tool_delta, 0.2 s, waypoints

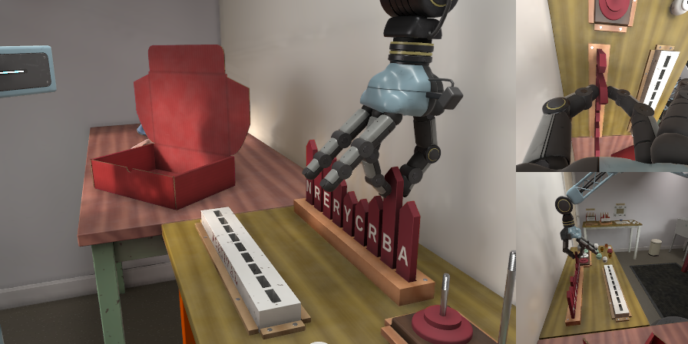R 200 222 686, -8 100 -3, -95 -8 -31, 8, tips 0 -17 176, 30 124 157, 0 14 179, -30 124 157. Base. Camera 385, -1 28 96, 100 3 0

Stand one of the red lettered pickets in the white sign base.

R501500501500500500492t500526486i500493506m500460475r500493506 B500500500
